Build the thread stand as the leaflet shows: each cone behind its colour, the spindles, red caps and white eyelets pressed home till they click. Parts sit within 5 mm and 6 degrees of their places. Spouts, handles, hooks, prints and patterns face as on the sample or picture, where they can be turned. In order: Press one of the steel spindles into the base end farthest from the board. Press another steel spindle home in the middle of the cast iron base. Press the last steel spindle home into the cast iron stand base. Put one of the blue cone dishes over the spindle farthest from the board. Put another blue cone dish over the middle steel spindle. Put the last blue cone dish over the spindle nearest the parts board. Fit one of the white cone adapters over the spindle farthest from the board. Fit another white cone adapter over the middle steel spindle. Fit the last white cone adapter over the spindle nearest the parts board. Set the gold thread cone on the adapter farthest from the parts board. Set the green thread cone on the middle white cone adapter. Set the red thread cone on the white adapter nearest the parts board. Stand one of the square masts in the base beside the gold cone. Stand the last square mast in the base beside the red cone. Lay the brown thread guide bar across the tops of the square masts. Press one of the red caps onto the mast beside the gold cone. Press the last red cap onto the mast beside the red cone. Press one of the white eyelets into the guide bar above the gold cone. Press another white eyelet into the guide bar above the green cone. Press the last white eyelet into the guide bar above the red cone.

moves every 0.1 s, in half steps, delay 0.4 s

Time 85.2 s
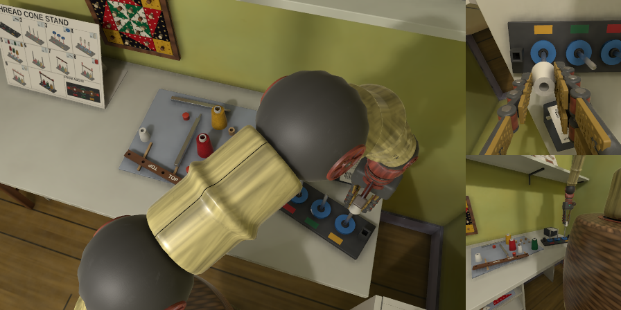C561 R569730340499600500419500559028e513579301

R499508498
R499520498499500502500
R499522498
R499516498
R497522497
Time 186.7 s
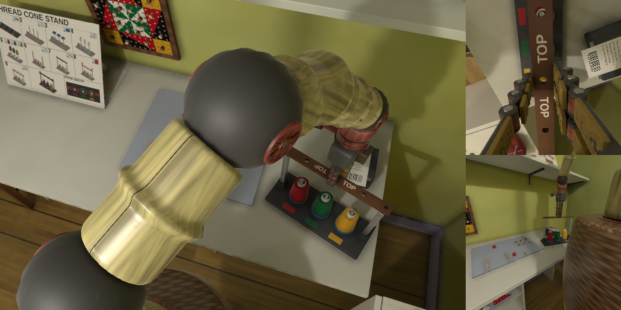C561 R553714352500600500560500580025e497571301

R499500498
R499510498
R499514498
R499512498
R497508497
R497506497
R497502497
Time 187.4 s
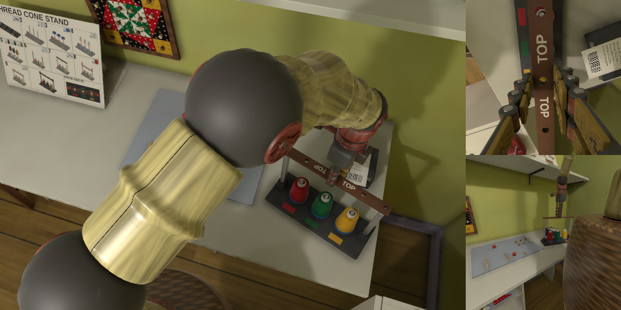C561 R552715352500600500560500580025e498572301

hold
hold
hold
R499496498502502501513
hold
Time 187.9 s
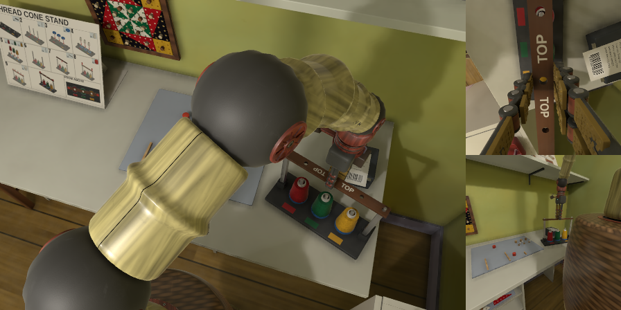C561 R552718352500600500560500580025e499573302

R499496498500500500500
hold
hold
hold
R497486497
R497466497
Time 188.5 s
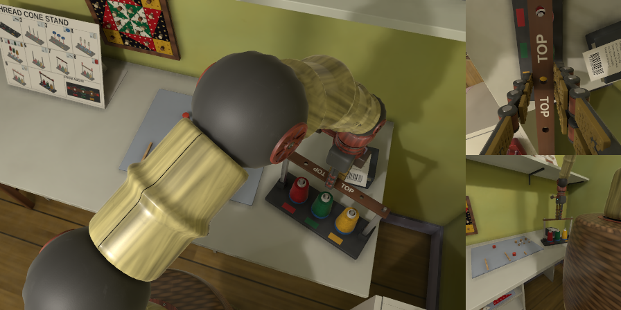C561 R553718352500600500561500579030e499573302

R489450487500494500500
R475446470500486500500
R457462461500476500500
R440492462500468500500
R429516473500462500500
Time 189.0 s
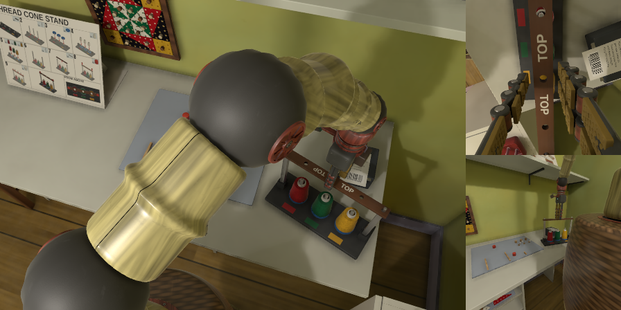C561 R552715353500600500561500579039e498572301

R425528487500462500500
R423530501500462500500
R418532510499462502500
R416532518499462502500
R416534524500462500500
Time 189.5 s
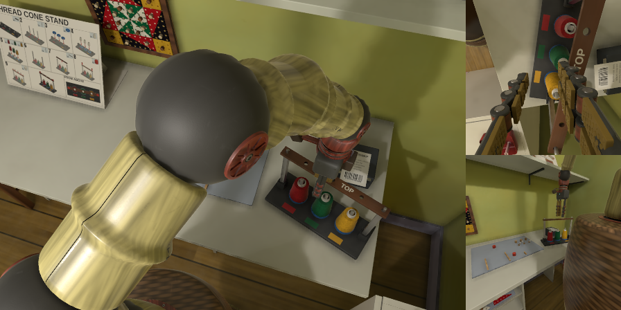C561 R540710345500600500540499592039e488564294

R417534528500462500500
R418534533502462501500
R419536535501462502500
R419536537501462502500
R420534540502462501500
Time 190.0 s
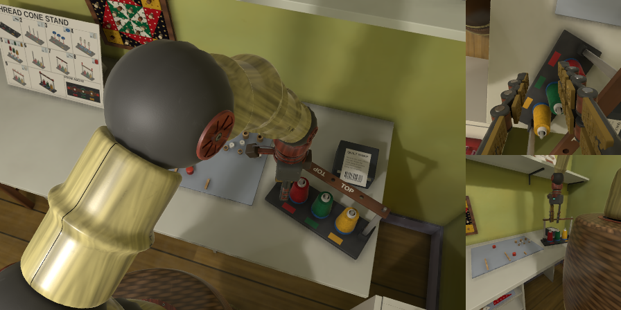C561 R519719349501600500506500600039e481565299

R422534540502462501500
R422534542502462501500
R423534545501462502500
R424534547501462502500
R424536547502462501500
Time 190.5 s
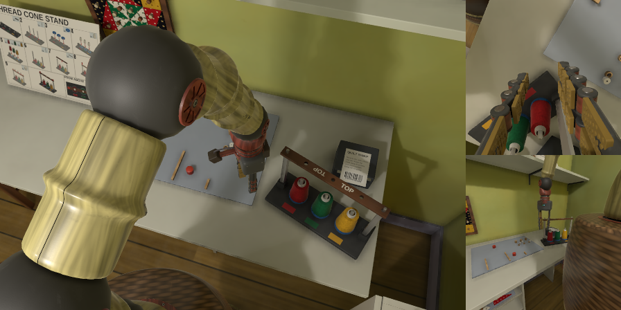C561 R498730359501600500470500595039e474571309

R424534547502462501500
R424534547502462501500
R426534548501462502500
R426536548501462502500
R433538545502464501500
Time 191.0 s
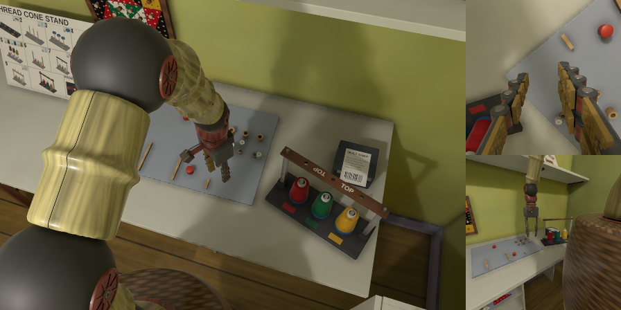C561 R477740371501600500439501579039e465579321

R443542538502464501500
R461542526502470501500
R480536513501478502500
R495524505501486502500
hold
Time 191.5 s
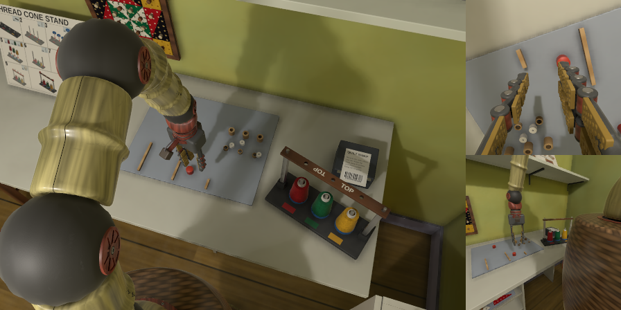C561 R458750384501600500415501553039e454589333

R502498499
hold
hold
hold
hold
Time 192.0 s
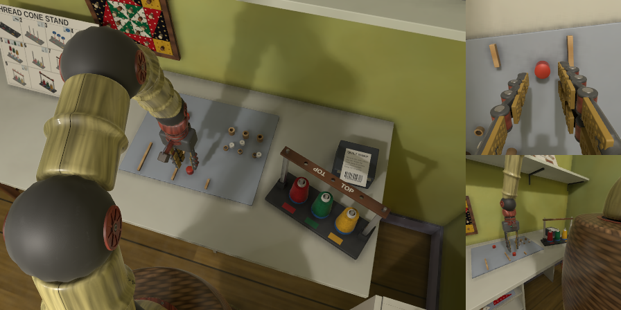C561 R452759388500600500407500536039e451597338

R502498501
R504498499
hold
hold
hold
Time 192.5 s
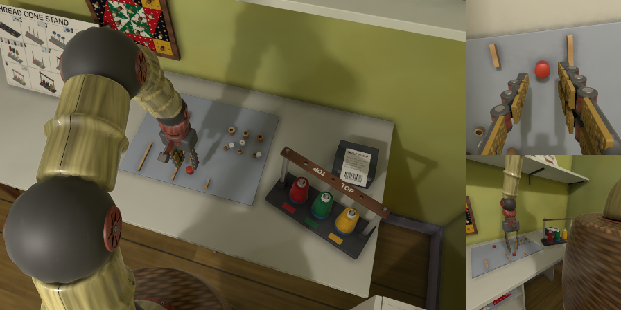C561 R452759388500600500407500537039e451597338

R499510498
R499524498
R499536496
R501536496
R501528496
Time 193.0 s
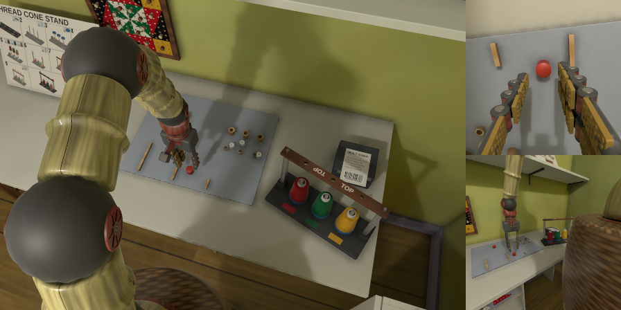C561 R452759388500600500407500537039e451597338

R501516498
R501506498
hold
hold
hold
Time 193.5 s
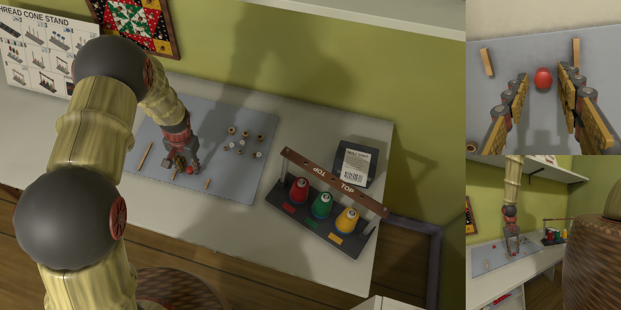C561 R452768388500600500407500537039e451604341

R501496498500500500462
hold
hold
hold
hold
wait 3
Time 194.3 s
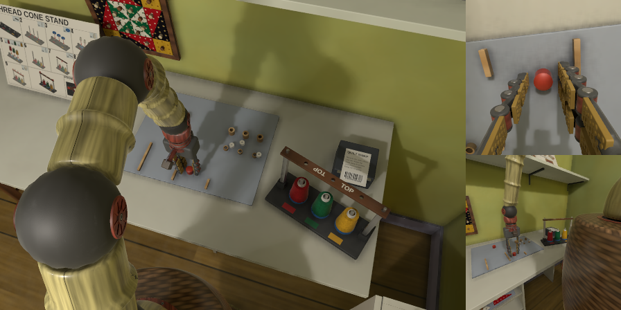C561 R452769388500600500407500537039e451605342

hold
hold
R501494498
R501478496
R508460494
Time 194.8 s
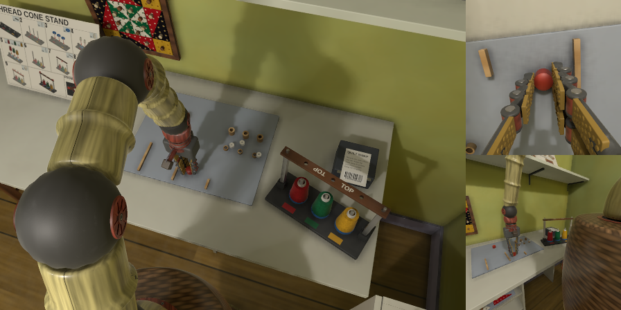C561 R452769388500600500407500537022e451605342

R530444482
R555438466500504500500
R575442455
R588452448498506499500
R590456447498506499500
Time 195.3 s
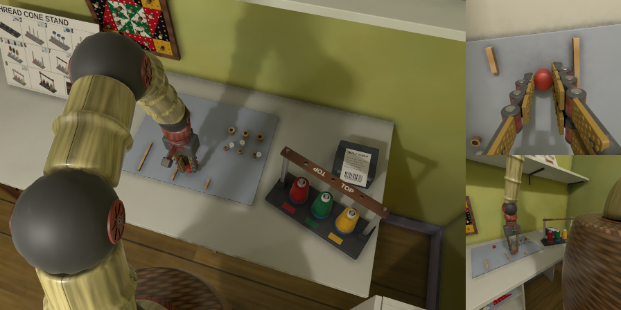C561 R453764387500600500407500537022e451601340

R590456447498506499500
R590456447498506499500
R591456445499506498500
R589454444499506498500
R588454446
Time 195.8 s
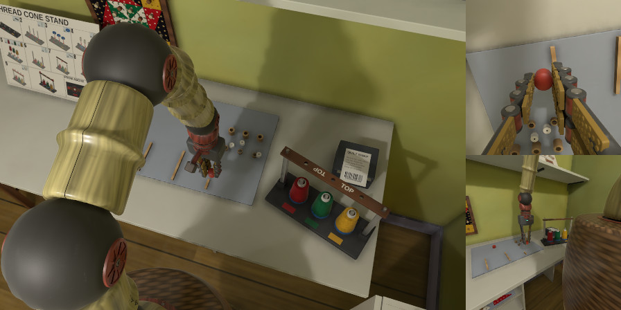C561 R474750375499600501409499541022e463588329

R588454446499504498500
R588454446499506498500
R588454446498506499500
R590454447498506499500
R590454447499506498500
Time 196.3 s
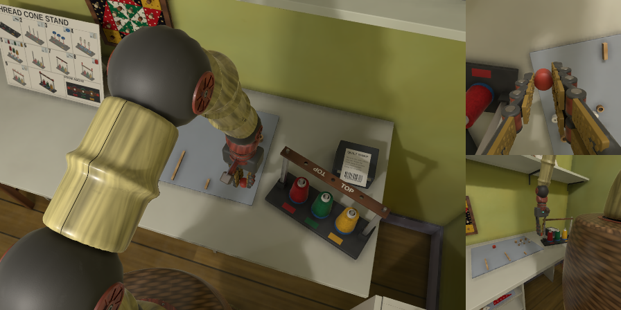C561 R498738361499600501411499545022e476578316

R590454447497506497500
R591454451497506497500
R594454456499506498500
R596454461498506499500
R598454463498506499500
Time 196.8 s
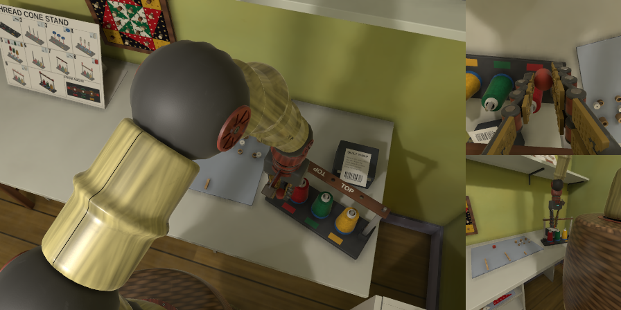C561 R522727347499600501413499550022e486570303

R598454470499506498500
R601454475499506498500
R603456481
R601458487500504500500
R599466495501506498500
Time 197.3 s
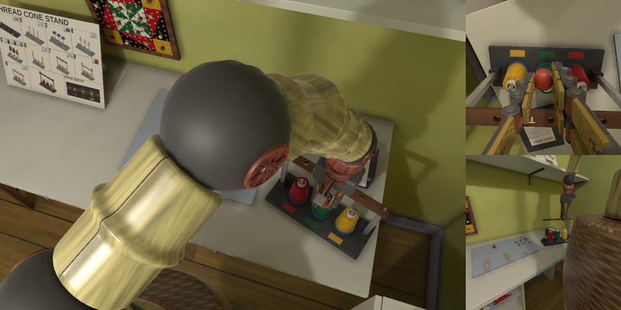C561 R548715336499600500416499555022e494567293

R592476499501506498500
R562500501499504498500
R529520500499504498500
R506520500
hold
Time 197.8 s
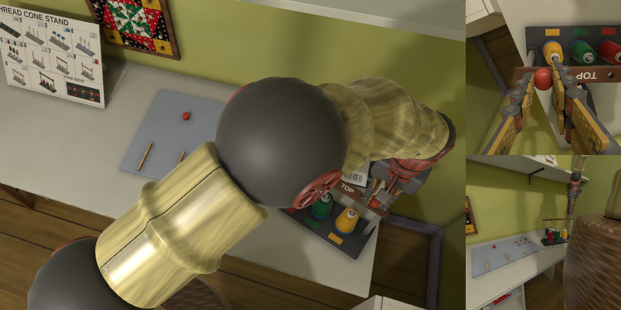C561 R575706333499600500419499559022e505569290

hold
hold
hold
hold
R493502490502500499500
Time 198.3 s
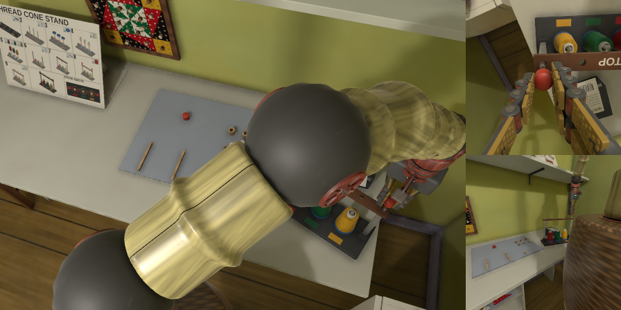C561 R581709334500600500420500561022e511573292

R488508482
R488510484
R494508492
R499510498
R500510500
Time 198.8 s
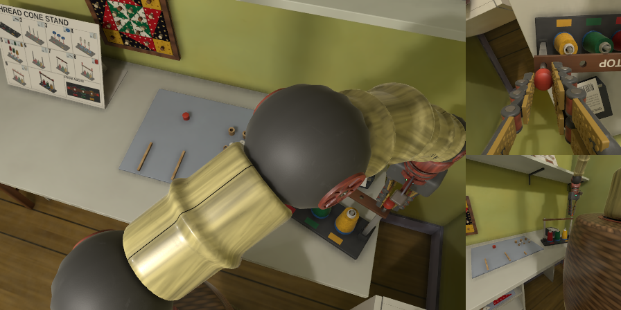C561 R581710333500600500420500561022e510573292

R498506499
R497498497
hold
hold
hold
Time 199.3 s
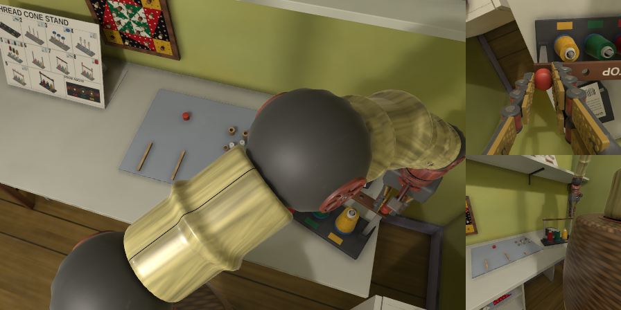C561 R580713332500600501420500561022e511574292

hold
hold
R497496497
hold
hold
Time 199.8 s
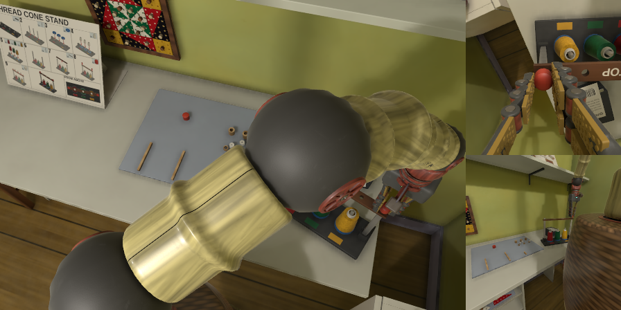C561 R580713332501600501420500561022e511574292

hold
R499502498
R499510498
R499514498
R499512498
R497516497
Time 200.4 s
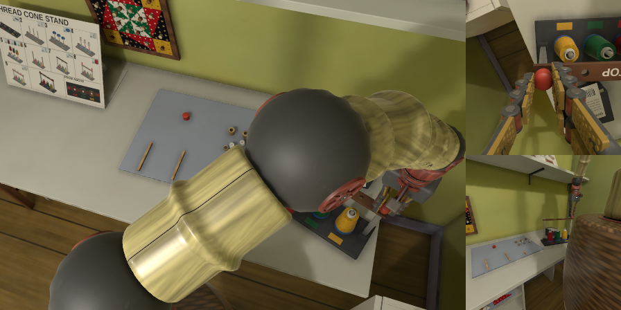C561 R580713332501600501420500561022e511574291

R497522497
hold
R495522495
hold
hold
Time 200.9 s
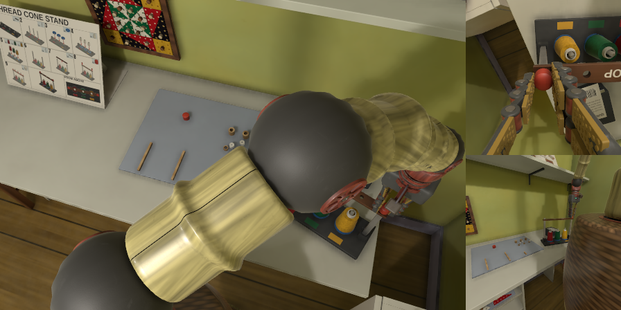C561 R580715332501600501420500560022e512575292

R493508494
R493496494
R493492494
hold
hold
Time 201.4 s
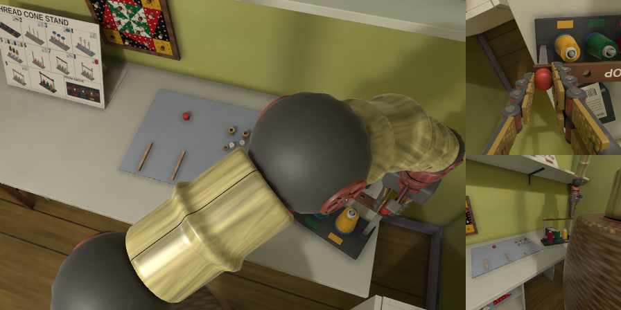C561 R580715332501600501420500561022e513576292

hold
hold
hold
R499498498500500500516
R499500498
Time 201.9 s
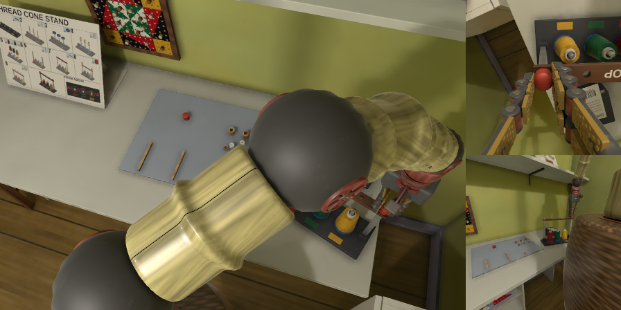C561 R580714331501600501420500561022e511575292

hold
hold
hold
hold
hold
R498490499
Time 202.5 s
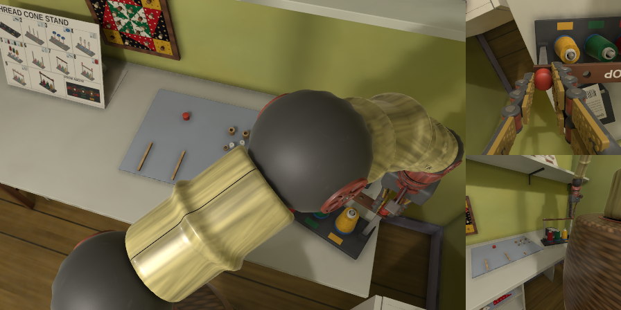C561 R580715331501600501420500561022e511575292

R499472498
R494454498
R474440505500498500500
R446442514499494502500
R423474524500492500500
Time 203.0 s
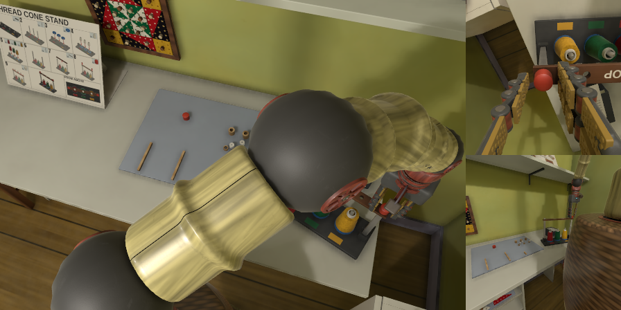C561 R580714332501600501420500561038e511575292

R406514530500490500500
R400536532499488502500
R401534532499488502500
R400534532499490502500
R400534532502490501500
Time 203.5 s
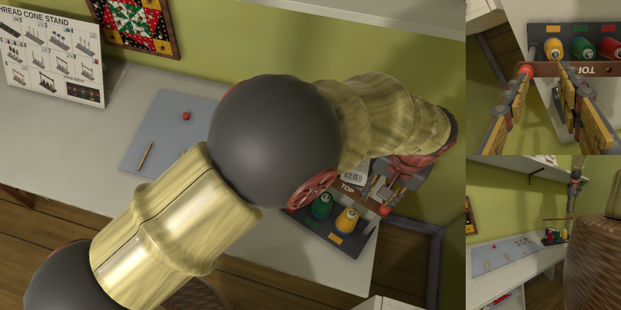C561 R570703335501600501418500558038e502566290

R398534529502488501500
R400532532502488501500
R399534534499490502500
R402536539499488502500
R404536544501488502500
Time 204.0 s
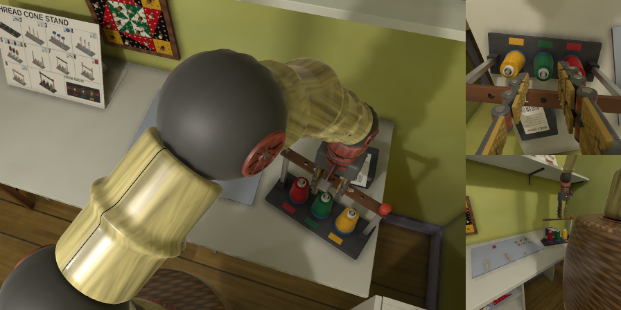C561 R544713344501600500413501549038e492566296

R407534549501488502500
R410532553502488501500
R413534558502488501500
R417532564501488502500
R421532567501488502500
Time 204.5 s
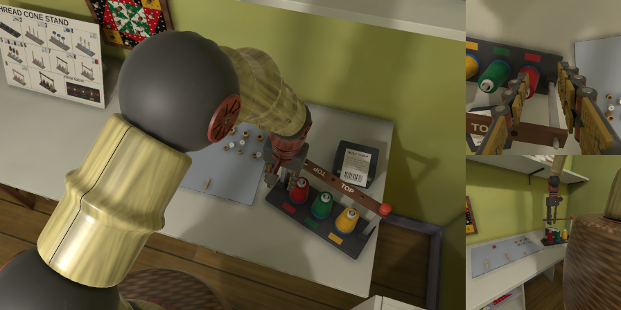C561 R518723354501600500408501539038e483568304

R425532574502488501500
R428532577502490501500
R431530580501490502500
R435528583503488503500
R438528586504488501500
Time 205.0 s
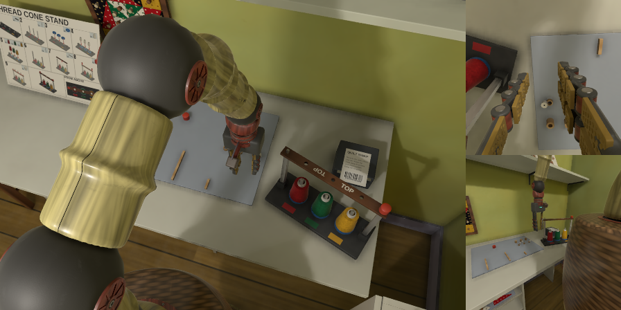C561 R497732369501600499405501530038e474575318

R440528587502488501500
R442528587502488501500
R441528589502488501500
R442528587501490502500
R440528587503490503500
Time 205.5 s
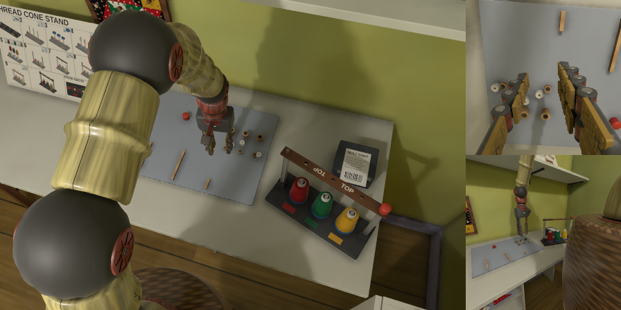C561 R477742393501600500402501519038e464587333

R442528587504488501500
R442528586502488501500
R443526584502490501500
R447524576502490501500
R460518559502492501500
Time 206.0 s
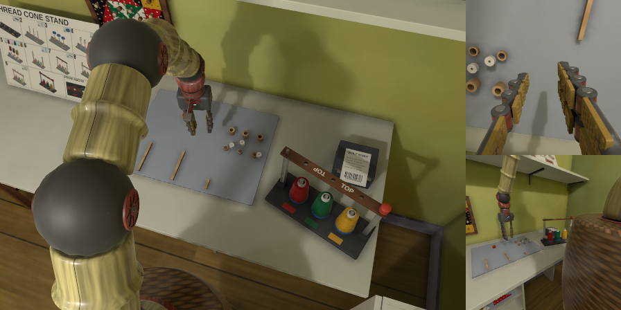C561 R463750414500600499400500510038e456602347

R474512540504494501500
R488502520
hold
hold
hold
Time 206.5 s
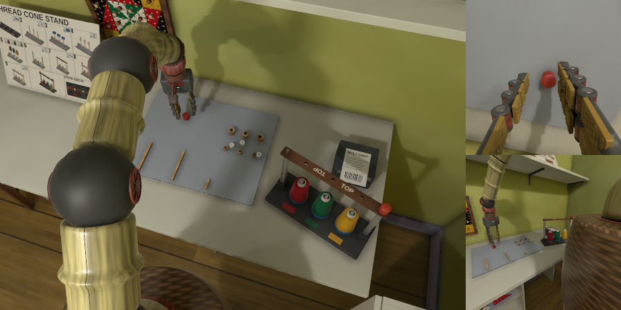C561 R447758438501600499400501499038e448620357

hold
hold
R502498499
hold
hold
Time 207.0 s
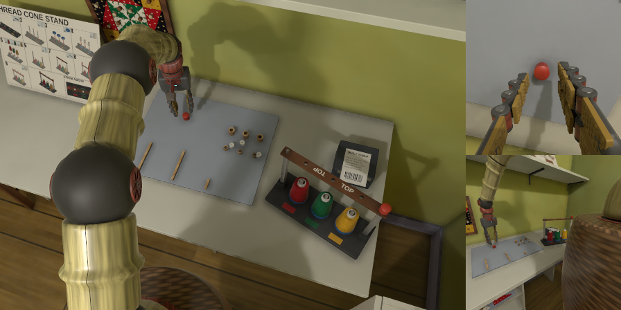C561 R446759440500600500400500498038e447622358

hold
R502510499
R504522501498500501500
R504534501
R504536501
R503528497
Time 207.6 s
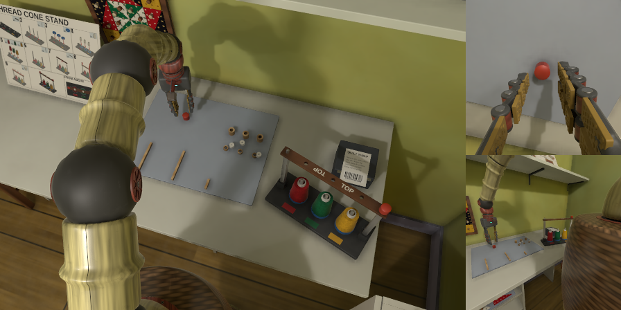C561 R446759441500600501400500498038e447622358

R501514498
R501502498
hold
hold
hold
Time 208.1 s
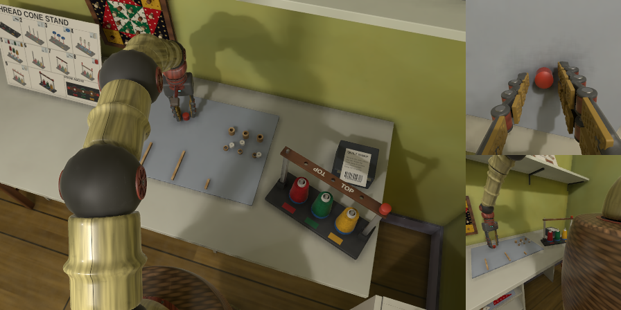C561 R446768441499600499400499498038e447630360

hold
hold
R499496496
hold
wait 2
R501496498500500500462
